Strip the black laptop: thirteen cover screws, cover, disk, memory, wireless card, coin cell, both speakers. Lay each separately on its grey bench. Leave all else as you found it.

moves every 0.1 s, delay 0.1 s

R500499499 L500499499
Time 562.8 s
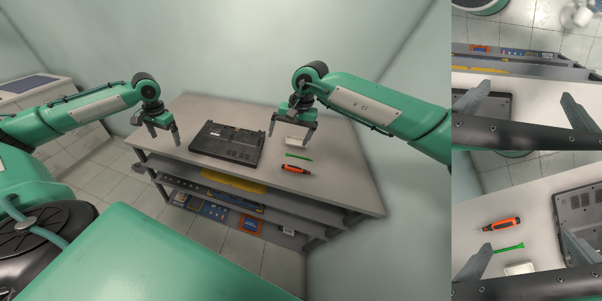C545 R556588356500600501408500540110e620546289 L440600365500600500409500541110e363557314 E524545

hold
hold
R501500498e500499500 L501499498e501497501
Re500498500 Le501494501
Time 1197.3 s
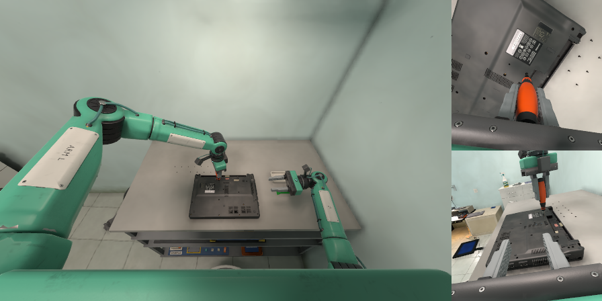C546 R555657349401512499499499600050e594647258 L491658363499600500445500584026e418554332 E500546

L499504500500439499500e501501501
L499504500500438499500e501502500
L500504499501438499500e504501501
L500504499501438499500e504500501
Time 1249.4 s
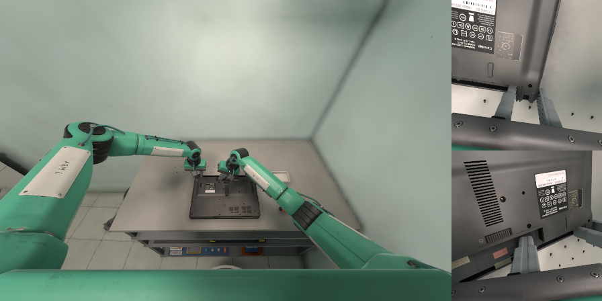C546 R492679372455589500411455498000e575631299 L460681375500600500400500499031e404569327 E500546

L500500500500499500497
hold
L500500500500500500497
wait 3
L500498500
L500497500
L500494500
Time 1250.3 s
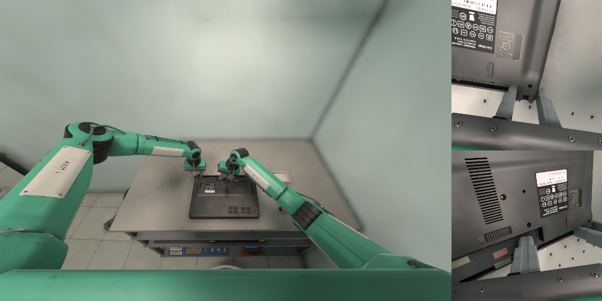C546 R492679372455589500411455498000e575631299 L460681375500600500400500500030e404569327 E500546

L500492500
L500492500
L500494499e501495501
L500495499
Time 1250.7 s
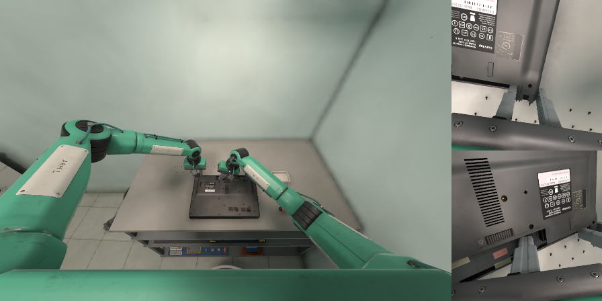C546 R492679372455589500411455498000e575631299 L460678375500600500400500500030e404566327 E500546

L500496500
hold
hold
hold
R502506498 L501499499499499499490
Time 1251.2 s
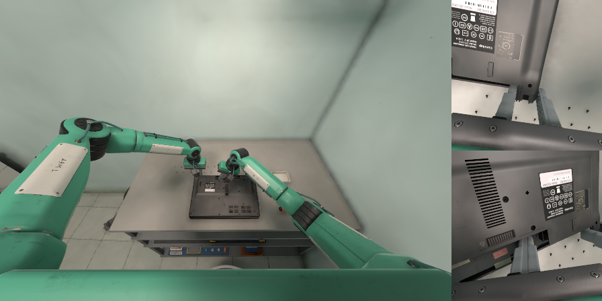C546 R492680372455589500411455498000e575631299 L460677375500600500400500500030e404566327 E500546

R505500498 L501499499499499499490
R511489498 L501499499499500499490
R516476497e512497501
R517467494500500498500e514496502
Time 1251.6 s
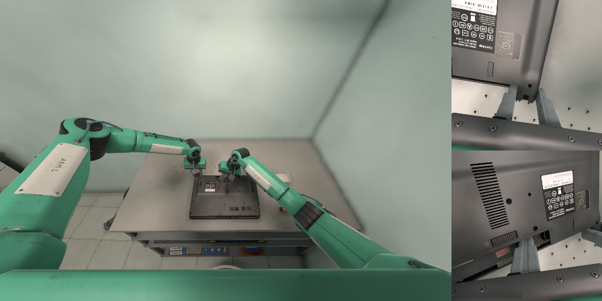C546 R495676371455590500410455499000e579631297 L461678374500600500400500499030e404565326 E500546

R518467489500500497500e515495502
R518469484500500495500 L500497498
R518472480500500493500 L500495499
R517474478500500492500 L500492499499500499500
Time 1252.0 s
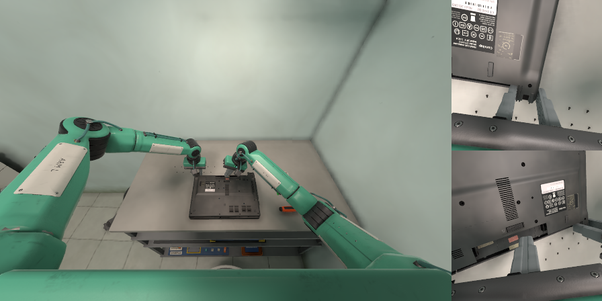C546 R503663366461592500408461499000e587629297 L460677374499600500400499499030e404565326 E500546

R515476480500500493500 L500487499498500499500
R511483484500500495500 L500485498497500499500
R507490490499500497500e502499501 L501485499497500499500
R503496495499500498500 L501489499497500499500
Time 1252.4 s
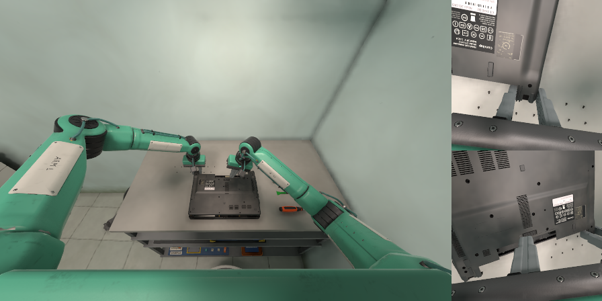C546 R509654359469595501405469499000e591628297 L460672374500600498400500499030e402562326 E500546

R500498498 L501493499
hold
L500498498
hold
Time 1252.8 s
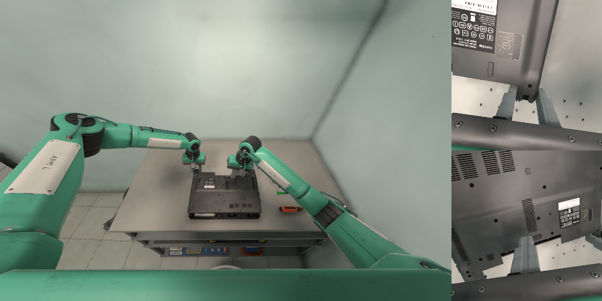C546 R509654358470596500404470499000e591627297 L460670375500600496400500499030e402562326 E500546

hold
hold
hold
L501498498
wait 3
L496498498
L491498498
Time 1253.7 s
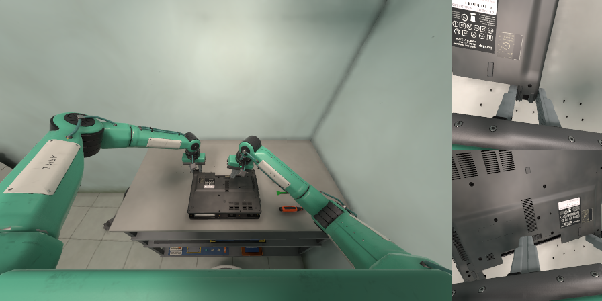C546 R509654358470596500404470499000e591627297 L460670374500600496400499499030e401561325 E500546

L482499498
L473499498e484498493
L464499497499500498500
L458499497
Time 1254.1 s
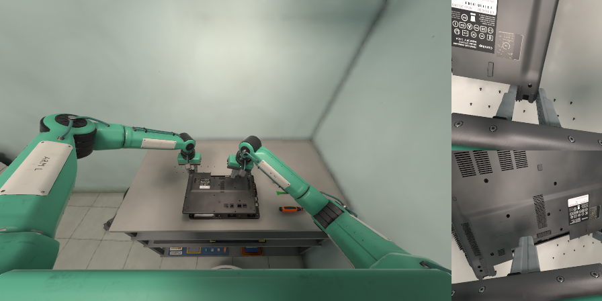C546 R509654358470596500404470499000e591627297 L451670374500600496400500500030e394560322 E500546

L455499497
L454499497
L454499497e473508482
L455499497e475509482
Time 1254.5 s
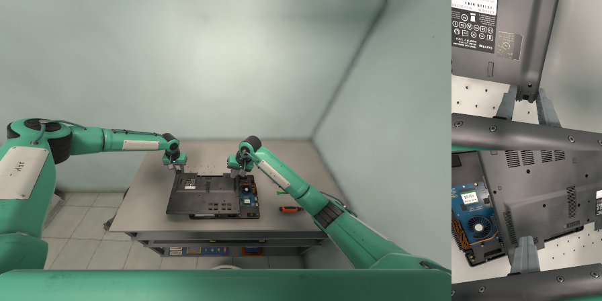C546 R509654358470596500404470499000e591627297 L431670373501600496400501500030e381561314 E500546

L454499497e477505482
R501499498 L455500497e481503484
R500500497499502501500 L455499497e482504484
R499502494498506503500 L454499497e484502485
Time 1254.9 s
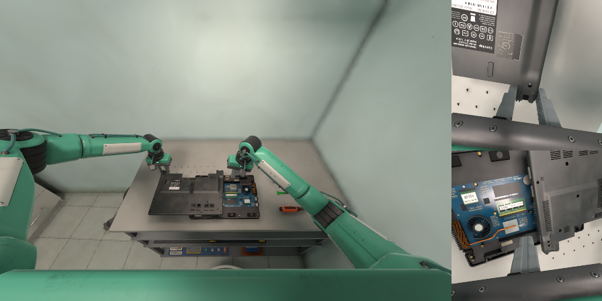C546 R509654358470595500405470499000e591628297 L411671372501600496400501500030e372562306 E500546

R498504490495512505500 L455499497500499499500
R497506486493518506500 L456498498
R495507483492521508500e496518477 L456499497
R495507482491523509500e494520473 L456500497
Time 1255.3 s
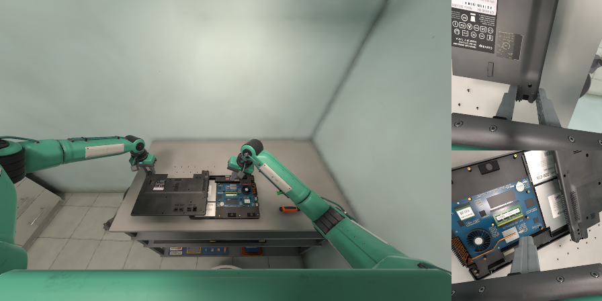C546 R508656354463593499409464521000e591634290 L392671372501600496400501499030e365563299 E500546

R495508482489523508500e494519473 L461504497
R495508482489522508500e494517474 L467507498
R495507483489521509500e493516473 L474513498
R495507483488521509500e492515472 L481517498
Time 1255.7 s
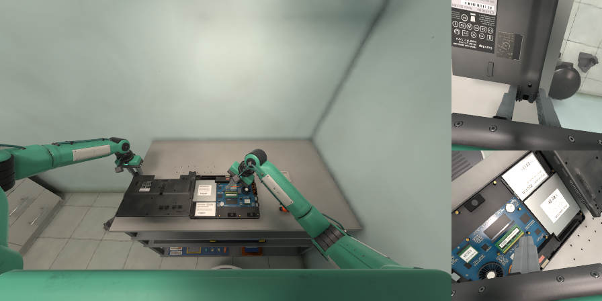C546 R505660347451587499427460556000e589641277 L375674371501600496400501499030e363566296 E500546

R495508482486521509500e491515472 L487519498499500499500
R495507482486520508500e490514472 L491518499
R495507482486520508500e489513472 L495515499
R495507482485519508500e488511471 L498512498
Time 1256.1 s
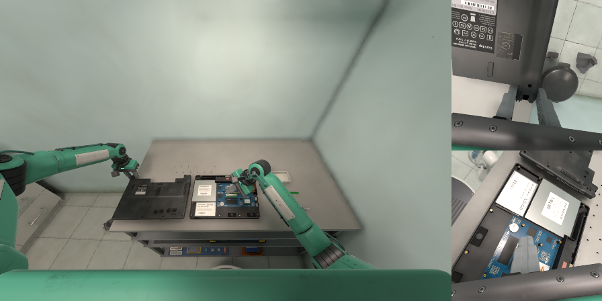C546 R503663339440580499454467582000e585648264 L369683371501600496400501499030e365572298 E500546

R495507482484519508500e487510471 L499507498
R495507483484518508500e486509471 L500503498
R495507483484517508500 L501500499
R496506484485516508500
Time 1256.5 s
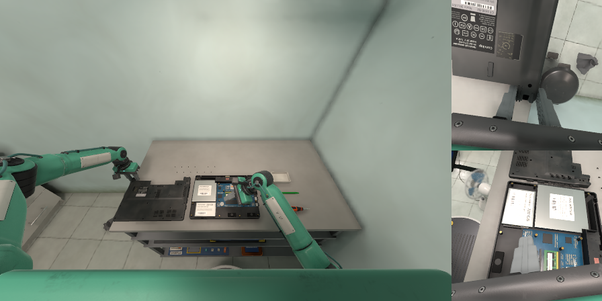C546 R501667332431572499483485597000e580652251 L368687371501600495400501499030e367575299 E500546

R497504488489512506500 L502499499
R498503492493507504500 L502500499501500500520
R500501497497503502500
R501500499499501500500
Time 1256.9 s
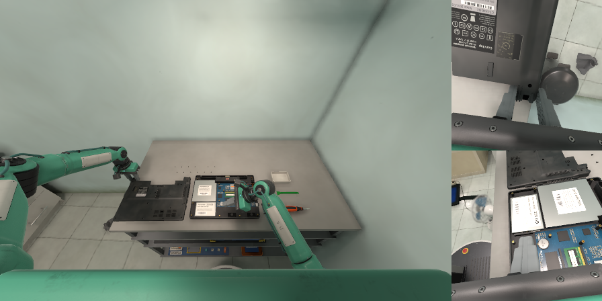C546 R499669328425566500499499600000e577653245 L368687371501600496400501499047e367575299 E500546

hold
hold
hold
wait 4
L502496499
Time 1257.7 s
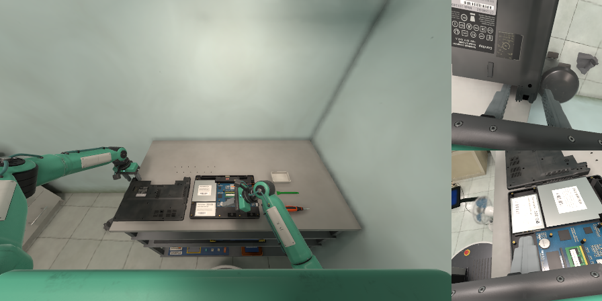C546 R499669328425567500499499600000e577653245 L368687371502600496400502499050e366575299 E500546

L503492499
L506483497
L513476493
L526471488
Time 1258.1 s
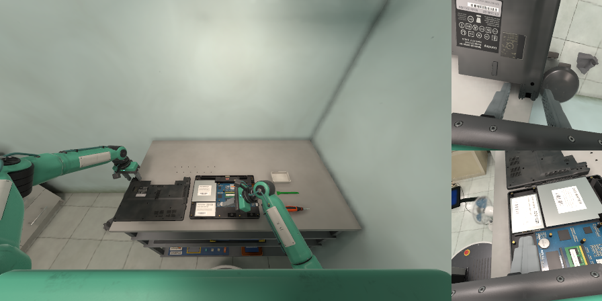C546 R499669328425567500499500600000e578653245 L370682370501600496400501499050e364570296 E500546

L537471483501500500540e490475493
R501499499 L545476480501500500540
L550483478500500500540
L554491477500500500525
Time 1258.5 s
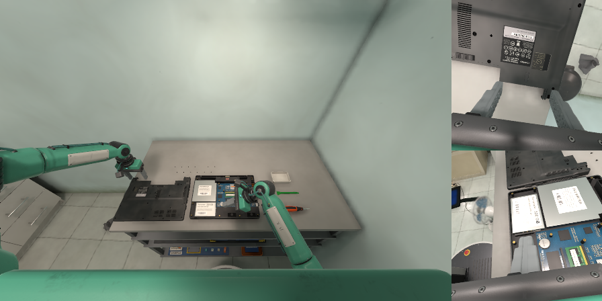C546 R499669328425567500499499600000e577653245 L386672364501600498400501499090e360561294 E500546

L554497477e506495508
L554500477
L555500477e508508509
L555500476500500500500
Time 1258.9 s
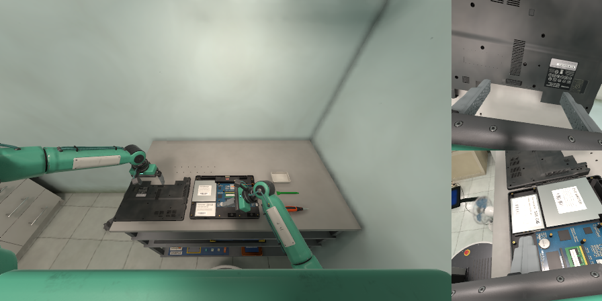C546 R499669328425567500499499600000e577653245 L410671354501600498400501499109e362561297 E500546

L555500476
L555500477
L555501476500500500500
L555500476e525508523
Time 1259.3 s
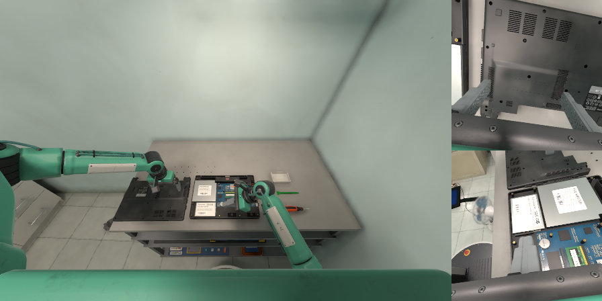C546 R499669328425567500499499600000e577653245 L433671345501600498400501499109e369565304 E500546

L555500476501500500500e529506525
L555500476e532508525
L554500476
L552500477
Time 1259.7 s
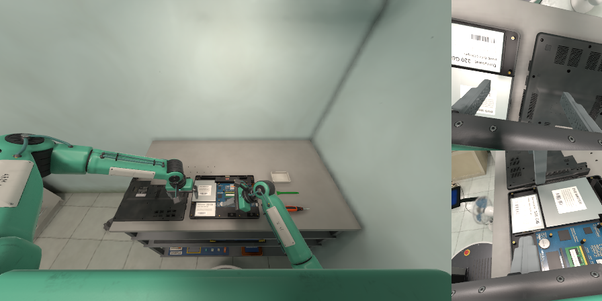C546 R499669328425567500499499600000e577653245 L456671335500600499400500499109e382568314 E500546

L549500479
L537500484501500500500e529509515
L523500490
L511500495
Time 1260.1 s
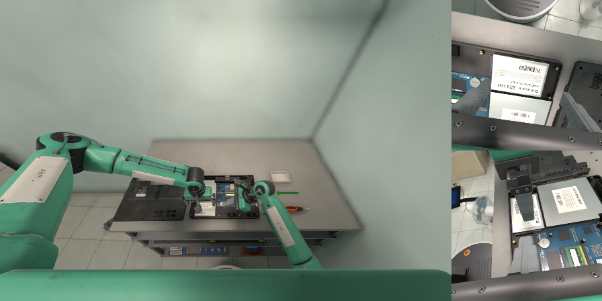C546 R499669328425567500499499600000e577653245 L474672327500600500400500499109e393572321 E500546

hold
hold
hold
L500499499
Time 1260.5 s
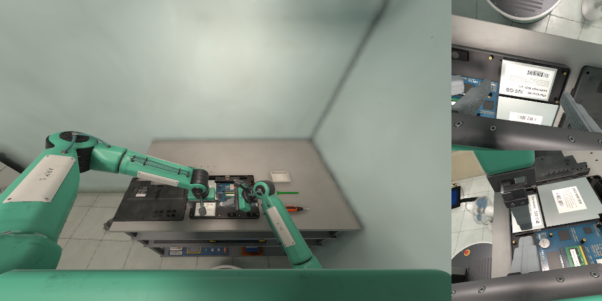C546 R499669328425567500499499600000e577653245 L476672327500600500400500499109e394573321 E500546

hold
R500501499 L500501499
R500505499 L500504499
R500512499 L501509499
R500520499e497501496 L501514499
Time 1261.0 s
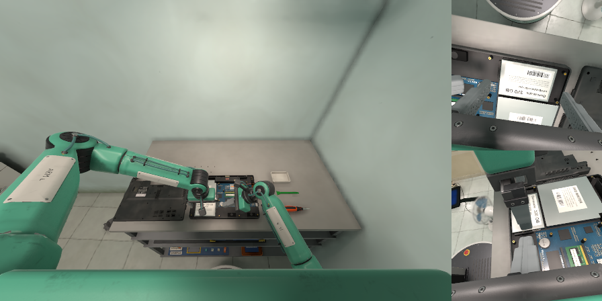C546 R499670328425567500499499600000e577653245 L476673327500600500400500499109e394574321 E500546

R501524499e496501496 L500515499
R501521499 L499513500
R500516499 L500511499
R500512499 L501508499
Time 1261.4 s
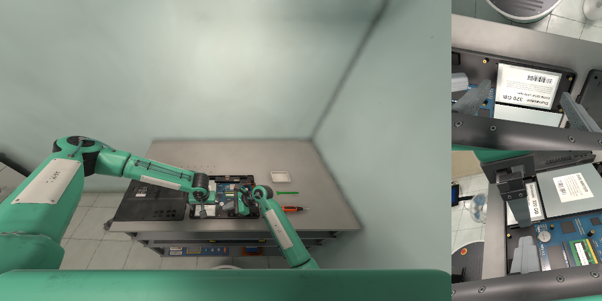C546 R499680328425566499499500600000e576653243 L476680327500600500400500499109e396578320 E500546

R500507499 L500504499
R501507498 L500502499
R501508499 L500501500
R501508499499500499500
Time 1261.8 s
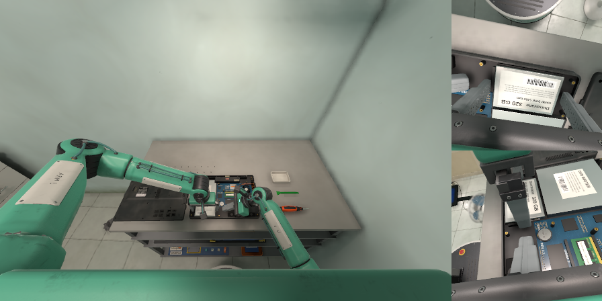C546 R499681329424565500499499600000e576653244 L476682327500600500400500499109e396579321 E500546

hold
hold
L500500500500500500460
L500500500500500500460
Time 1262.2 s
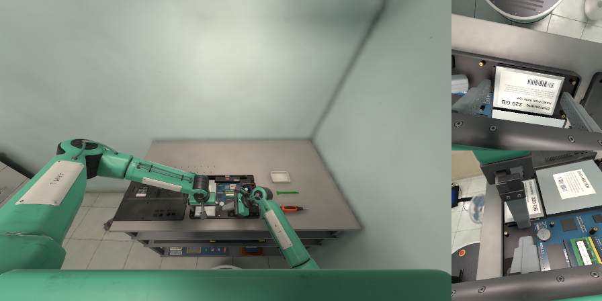C546 R499681329424565500499499600000e576653244 L476682327501600500400501499109e396579321 E500546

L500500500500500501460
L500500499500500501490
L500500499500500501490
L500500499500500501490
hold
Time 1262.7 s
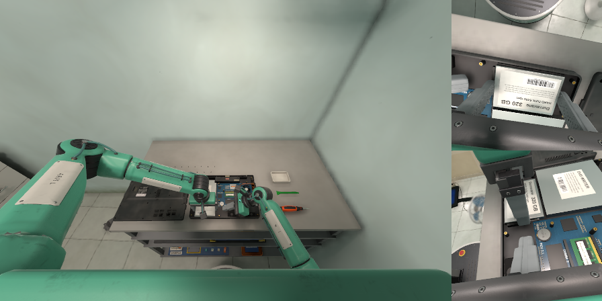C546 R499681329424565500499499600000e576653244 L476682327501600500400501499099e396579321 E500546

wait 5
L500499500
R501509497 L500498500
L500496500
R501510497 L500493500
R501511498 L500490499
R501512497 L500489499e501491503
L501492500
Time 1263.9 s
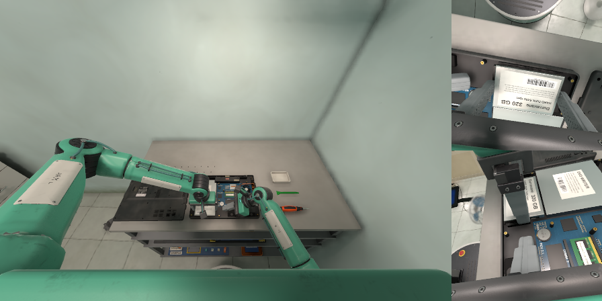C546 R499681329424565500499499600000e577653244 L476679327500600500400500499099e396577321 E500546

L501490501
R501511498 L500486500
R501510497 L500484500
R501507497 L500487500
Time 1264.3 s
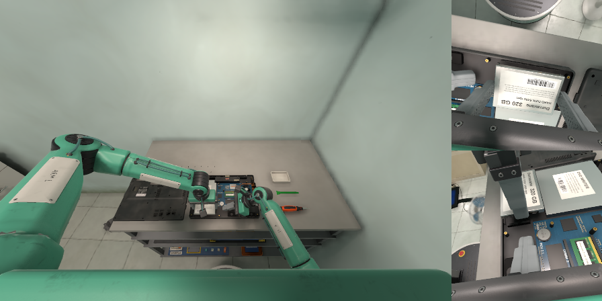C546 R499681329423564500499499600000e577653244 L476674327500600500400500499099e394574322 E500546

R501505497 L500491500
R500504498 L501494499
R500503498 L501497499
hold
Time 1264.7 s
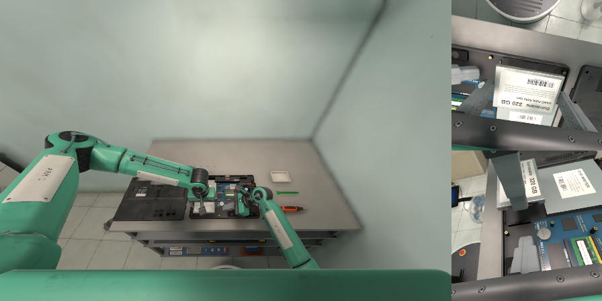C546 R499681329424565500499499600000e577653243 L476671327500600500400500499099e394572321 E500546

hold
L494500504
L487500510
L476499519e484491493
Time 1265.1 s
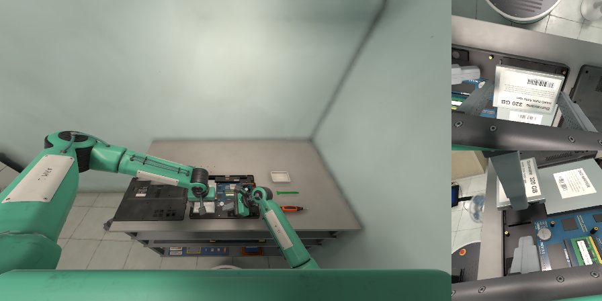C546 R499681328425566500499499600000e577653243 L474671328500600500400500499099e392572320 E500546

L466499527e479489490
L460499533e477489488
L459499533e478492487
L458499535e481494488
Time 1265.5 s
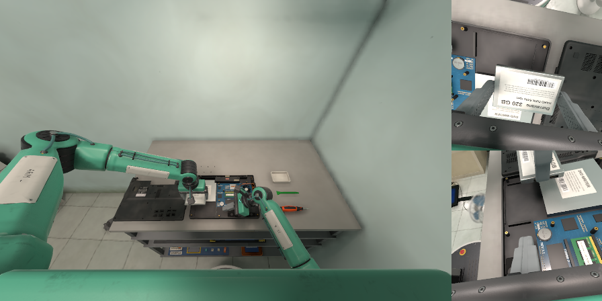C546 R499681328425566500499499600000e577653243 L460671340500600499400500499099e383568315 E500546

R501502499 L458499534e483493489
R501499499 L458499534
R501495499500499499500 L458499535
R501488499502495497500e500499508 L458499534
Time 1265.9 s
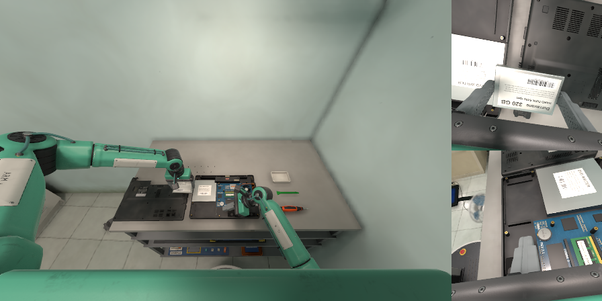C546 R499681328425566499499500600000e577653244 L441671355500600499400500499099e376566310 E500546

R502485499505490495500 L458499534
R503486500508481491500 L459499534
R505489501510473488500 L459499533e500503499
R506487502511467487500 L460500534e503504501
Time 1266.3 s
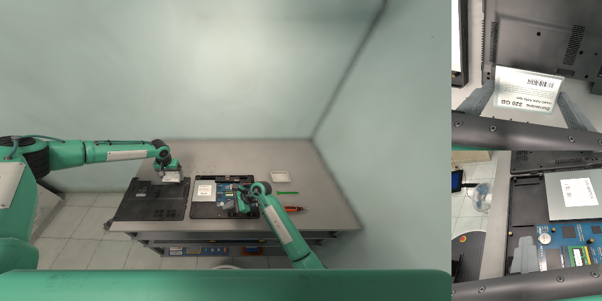C546 R500675329433574491477492597000e581651256 L423672370500600499400500499099e374567308 E500546

R507485503511465487540 L461503534e508508505
R508488508509464488540 L463512530e513516508
R509492513506462490540e508469565 L466519526e517522509
R510497517503461491540e512459571 L475523520e519524509
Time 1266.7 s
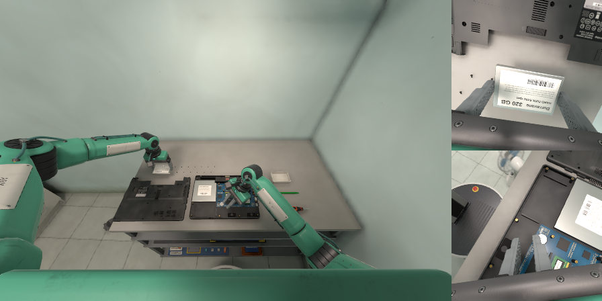C546 R502670331458587474430488570040e585641280 L405676384500600499400500499099e378573310 E500546

R513501521501461492528e508452571 L483522514e519523508
R512502521498463494500e499450563 L492515507e514517506
R512501520497466495500e492450555 L498509502e510511504
R509500514498474497500e489461539 L500504499e507506503
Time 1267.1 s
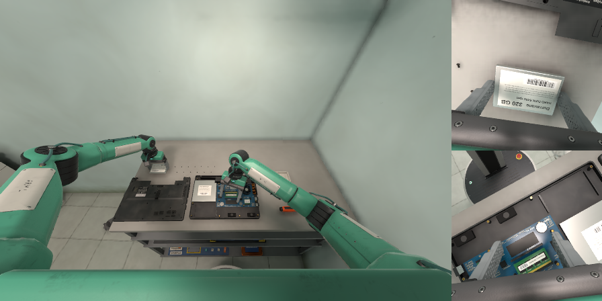C546 R506671339489590458402497520076e585621306 L398684390500600499400500499099e383579312 E500546

R506499509499483498500e491474524
R503499504499492499500e493487512 L501499498
Re496496504 L502500498500500500511
hold
